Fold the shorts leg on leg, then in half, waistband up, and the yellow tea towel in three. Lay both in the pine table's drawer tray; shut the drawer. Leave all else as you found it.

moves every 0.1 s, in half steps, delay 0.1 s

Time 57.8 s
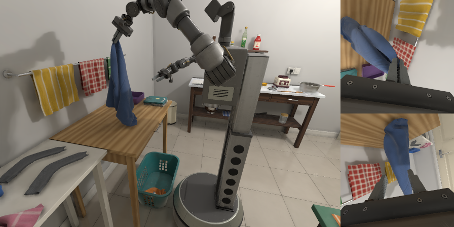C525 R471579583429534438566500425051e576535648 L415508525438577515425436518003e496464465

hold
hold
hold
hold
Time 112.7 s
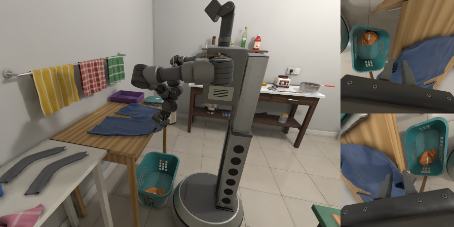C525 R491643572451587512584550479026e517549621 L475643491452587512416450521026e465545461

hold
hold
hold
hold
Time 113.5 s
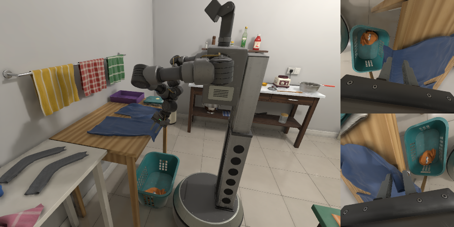C525 R491643573451587512584550479026e517549621 L475643492452587512416450521026e465545460

hold
hold
hold
hold
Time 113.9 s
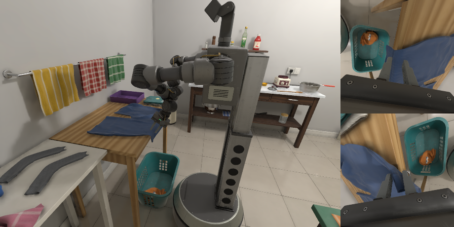C525 R491643573451587512584550479026e517549621 L475643491452587512416450521026e465545460

hold
hold
hold
hold
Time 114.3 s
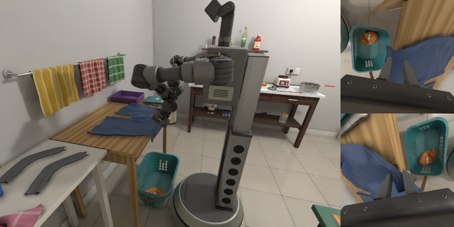C525 R491643572451587512584550479026e517549621 L475643491452587512416450521026e465545460

hold
hold
hold
hold
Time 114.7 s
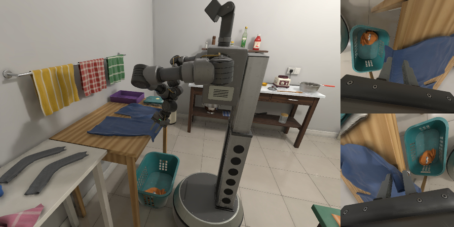C525 R491643572451587512584550479026e517549621 L475643492452587512416450521026e465545460

hold
hold
hold
hold
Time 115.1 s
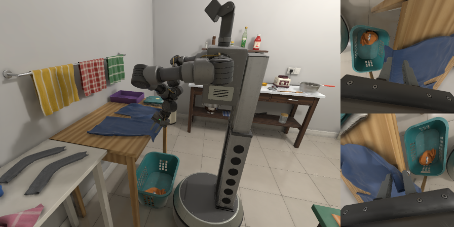C525 R491643572451587512584550479026e517549621 L475643492452587512416450521026e465545460

hold
hold
hold
hold
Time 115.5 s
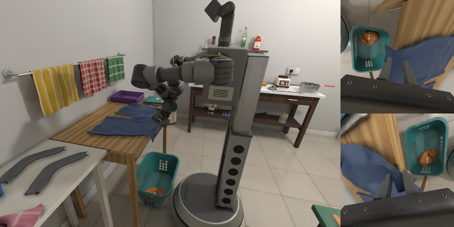C525 R491643572451587512584550479026e517549621 L475643492452587512416450521026e465545460

hold
hold
hold
hold
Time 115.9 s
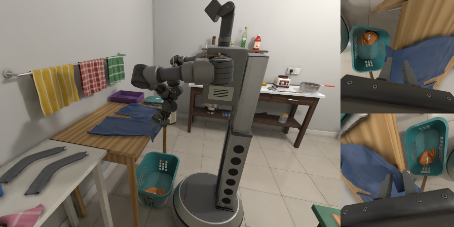C525 R491643573451587512584550479026e517549621 L475643492452587512416450521026e465545460

hold
hold
hold
hold
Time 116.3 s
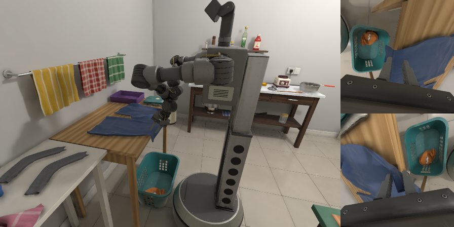C525 R491643572451587512584550479026e517549621 L475643491452587512416450521026e465545460

hold
hold
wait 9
R512486498499498498500 L511486496e506478523
R524468496499496496500 L523468492499502498500e509452539
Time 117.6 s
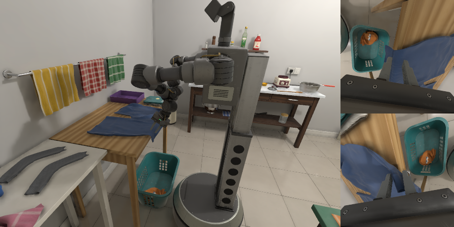C525 R491643572451587512584550479026e517549621 L475643491452587512416450521026e465545460

R534444495500496494500 L533444486496504495500e509432539
R537430498501494491500 L532430483493506492500e505414528
R523428500504484488500 L508424480489510493500e502398506
R510436505506472487500 L477428482485514494500e490398470
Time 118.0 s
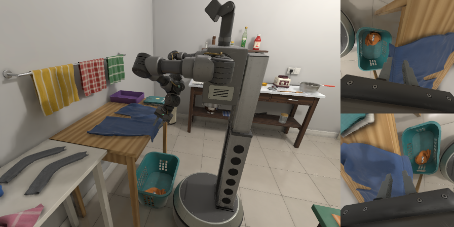C525 R498631572455589510587546483026e511540617 L481631489455589511415454525026e467533467

R499446509507468489500 L449436486485514494500e479414431
R492450509505470490500 L433440489485514494500e471438404
R492460507505472490500 L421450487488512496500
R489462506505474490500 L416456484489512498500
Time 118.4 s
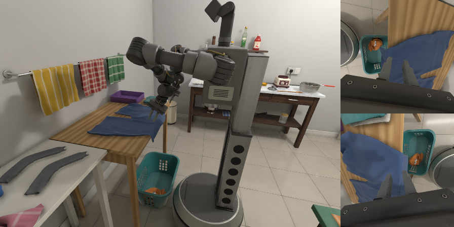C525 R498620574461592505592539504026e517528624 L471619486459591506416460538026e464515456

R491466505505474490500 L414458485489512498500
R492468507504474492500 L418460488489512498500
R492468507504474492500 L417462486489512498500
R490466508504474492500 L414462485489512498500
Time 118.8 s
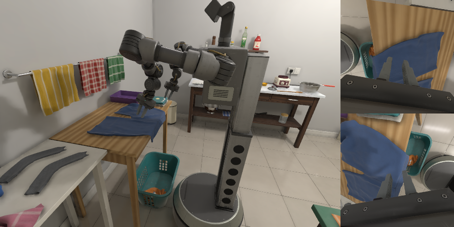C525 R496614575466594501592533522026e524522629 L453610483462592502419465547026e461508440

R489464506504474492500 L415462480489514498500e504474467
R489464506504474494500 L414462479489514498500e505472473
R489464506505474496500 L416462478489514499500
R490464508505476496500 L416464478489512499500
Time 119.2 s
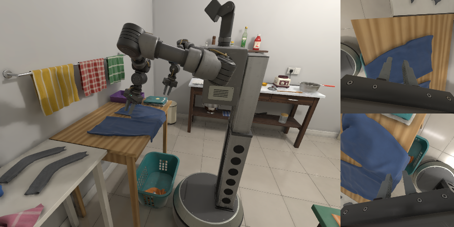C525 R494606576470595498587528540026e528517631 L436603479464593498423471557026e462503432

R490464508505476496500 L414466477489512499500e500496483
R489466506505476496500 L415468474489512499500e497506486
R489468506504476494500 L414470472489512499500
R489468504504476494500 L414472470489514499500
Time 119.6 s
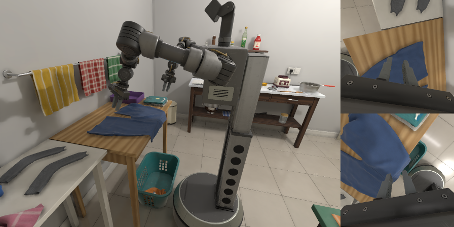C525 R492599577473596496580524555026e531512632 L419596474464593494428477566026e462502428

R489470506503476497500 L414474472491514499500
R489470506503476497500 L414474470491512499500
R489470506505476496500 L413476468489512499500
R489472506505476496500 L416478470489512499500e496524531
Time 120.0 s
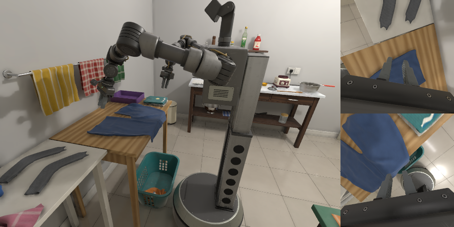C525 R490593578477597494570520569026e534508633 L401590468465593491434482573026e462502430

R491480503503480497500 L430484475491510499500e495530529
R492486503501486497500 L447490480494508500500
R496492501 L471494489
hold
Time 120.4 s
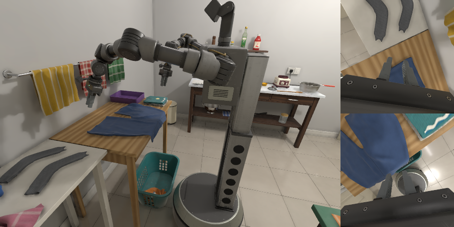C525 R488589579480598494561518577026e534505632 L389588463465593488439487578026e461507436

hold
R502500499
hold
hold
hold
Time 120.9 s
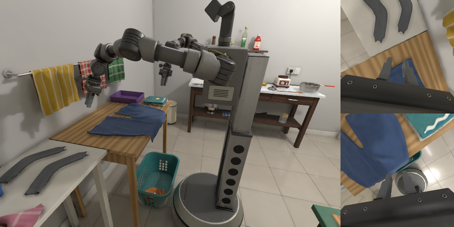C525 R488589579480598494561518577026e534505632 L388588463464593488439487578026e461507437

R500502500
hold
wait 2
R500500500502498499500
R499500498 B500500499
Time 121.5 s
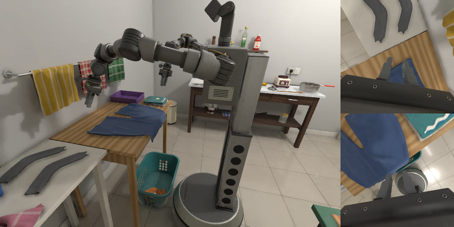C525 R488589579480598494561518577026e534505632 L388588463464593488439487578026e461507437

L499500504 B500500498
R497498497 L500500506 B500500496
R497500497 L499500511500502500500 B500500494
R497500497 L499500511 B500500493
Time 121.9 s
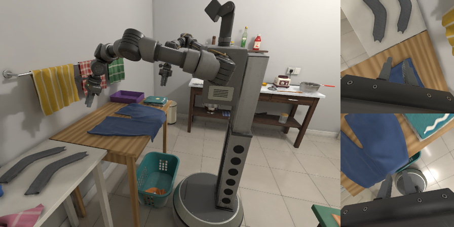C525 R488589579480598494561517578026e534505632 L388588464464593488440487579026e461508438

R496500495498498501500 L499500511 B500500492
R491498492498496501500 L501500508 B500500491
R490500489500496500500 L501498508500502500500 B500500489
R487500487 L501498508 B500500488
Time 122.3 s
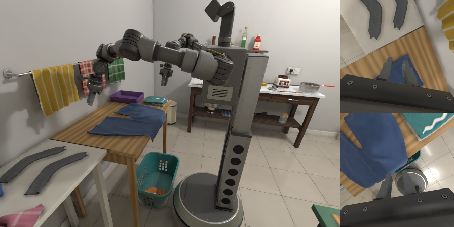C525 R489589581480598494562517577026e536505633 L387588471464593489442487581026e460508443

R487500486500496500500 L498500507 B500500487
R484498484500494500500 L500500506 B500500487
R483500482500494500500 L500500506 B500500486
R481500481500494500500e477490482 L500498506500502500500 B500500484
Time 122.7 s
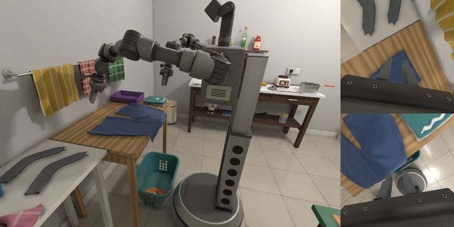C525 R490589581480598494562517576026e538505632 L387588480464593491446487583026e459509449

R480500479500494500500 L501500508 B500500483
R478498478501494502500 L501500508 B500500482
R477500476500494500500 L500500506 B500500481
R475500477500494500500 L500498506 B500500480
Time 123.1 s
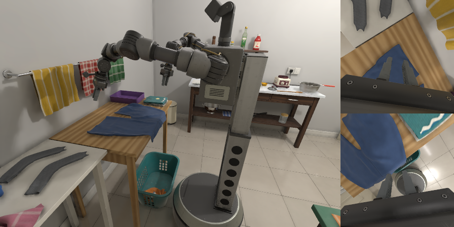C525 R490589582480598495563517576026e540503631 L387588491463593493451487586026e457509456

R474500475500492500500 L500500506500502500500 B500500480
R474498473500490500500 L500500506 B500500479
R473498471500490500500 L501500504 B500500478
R471500470500492500500 L502498506 B500500477
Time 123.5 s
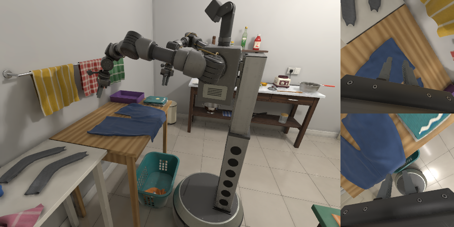C525 R491589583480598495563517576026e543503630 L387588504463593495457487589026e456509465

R471500470501492502500 L502500506 B500500477
R468500469499492503500 B500500476
R468500469498490501500 L501500502 B500500476
R467500467500490500500 L501498504500502500500 B500500475
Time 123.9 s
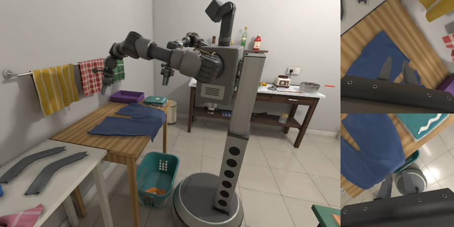C525 R491589583480598495564517575026e546503628 L389588519463593498463487592026e455509475

R467498465500490500500 B500500475
R467498465500490500500 L501500502 B500500475
R466500467500488500500e465494472 B500500475
R465500466500488500500 L501500502 B500500474
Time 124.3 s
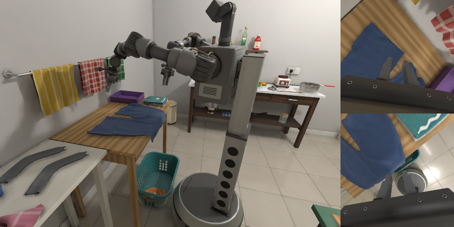C525 R492589583480598495564517575026e549503626 L392587533463593501471487595026e455509485

R465500466500490500500 B500500474
R465500466500490500500 B500500475
R464500464500490500500 B500500475
R464498464501490502500 B500500475
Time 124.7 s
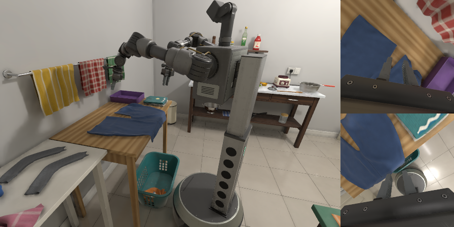C525 R492589583480598495564517575026e552503622 L397587548463593504478487597026e455510495

R464498464501490502500 B500500475
R465500466500488500500 B500500475
R466500467500488500500 B500500475
R466500467500490500500 L499500498 B500500475
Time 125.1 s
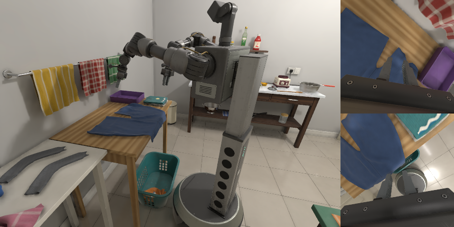C525 R492589583480598495564517575026e555503619 L402587562463593507485487598026e456510505

R465500466500490500500 L499500496 B500500477
R467500465500490500500 L498500494 B500500478
R467498465500490500500 L498500494500498500500 B500500478
R468498469500490500500e471494472 L499500496 B500500478
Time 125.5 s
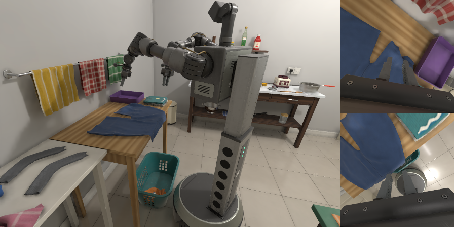C525 R492589583480598495564517575026e557504615 L407588574464593509492487599026e458509513

R469500471500490500500 L499500498 B500500479
R471500472501492502500 L499498498 B500500480
R471500470499492503500 L498498494 B500500481
R471500470500492500500 L498500494 B500500482
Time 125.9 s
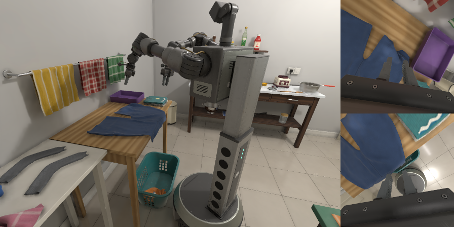C525 R491589583480598495563517576026e558503611 L413588584464593511498487599026e459510521

R471500472500492500500 L496500495 B500500483
R474498473500492500500 L496500495 B500500484
R477498476500492500500 L496500495500498500500 B500500484
R478500478500492500500 L498498494 B500500485
